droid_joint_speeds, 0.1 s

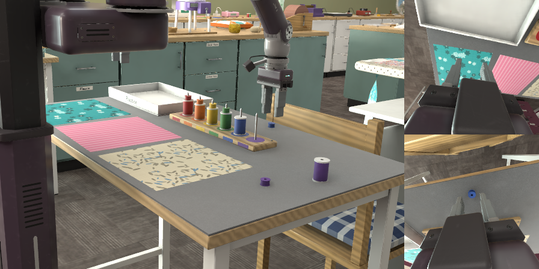R joints -14 73 20 43 0 44 15, 566 -66 48, -1 -1 -100, -1 -100 1, 40. L joints 35 22 37 109 0 12 -36, 312 363 160, 0 0 -100, -1 -100 0, 46. Torso joints 819. Base. Camera -456 -1074 378, 58 76 -28, 80 -60 3

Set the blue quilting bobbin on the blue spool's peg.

[0.00, 0.00, 0.00, 0.00, 0.00, 0.00, 0.00, 0.58, 0.00, 0.00, 0.00, 0.00, -0.01, 0.00, 0.01, 0.51, -0.001, 0.000, 0.000, 0.00]
